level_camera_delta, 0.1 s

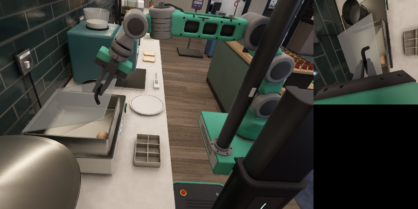R -166 359 565, -45 89 -5, 89 45 1, 12. Camera 1539, 7 57 82, 99 -12 0

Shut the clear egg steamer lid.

R513539501501500493497
